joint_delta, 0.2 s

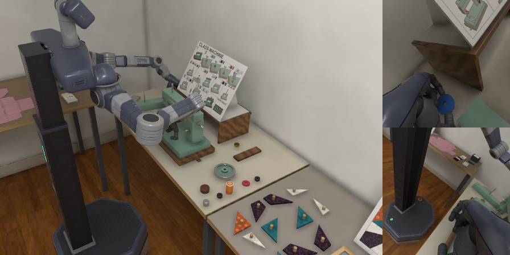R joints 79 87 -99 100 124 -89 -82, 307 -284 957, -20 -5 -98, -25 97 0, 30, tips 16 16 107, 16 78 108, 6 43 74, -10 40 66, -21 39 59. L joints 33 66 -77 33 100 -53 -43, 660 246 819, -11 -18 -98, -85 52 0, 21, tips 16 -22 107, 17 -73 108, 6 -44 66, -10 -42 59, -22 -41 54. Torso joints 590. Base. Camera -303 -1429 1879, 45 70 -56, 84 -54 1

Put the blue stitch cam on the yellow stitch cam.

R505502502492500490491501t499500500i500500500m500500500r500500500l499500500 L568523474634476471579497t501498499i500502499m500500502r501500501l500500500 T499 B500500500
